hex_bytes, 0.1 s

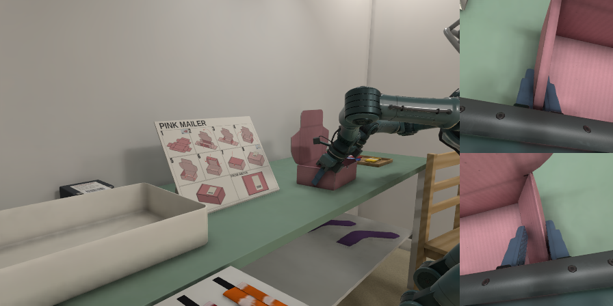R 457 278 1348, -44 82 36, 65 2 76, 29. L 326 306 1176, -41 85 32, 65 3 76, 9. Base. Camera 331, 0 17 99, 100 0 0

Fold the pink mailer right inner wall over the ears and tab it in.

7EC81F81F7F98007F0D1B800800800800800800F43800800800
